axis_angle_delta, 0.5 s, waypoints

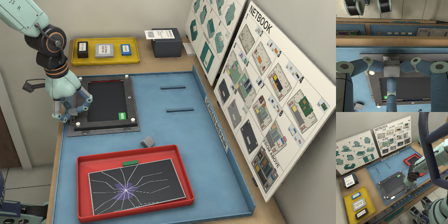R 258 119 40, 12 3 -99, 57 82 10, 29, tips 0 -24 133, 20 12 132, -18 10 132. Base. Camera 297 -645 662, 25 73 -64, 96 -28 6

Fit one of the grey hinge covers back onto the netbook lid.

position: 0.1 -0.1 -0.5; rotation: -0.95 0.14 -0.27 1.9; gripper: 1.5; thumb: 0.0 1.4 -0.8; index: -1.8 -1.1 -1.3; middle: 1.7 -0.8 -1.1
base: 0.0 0.0 0.0
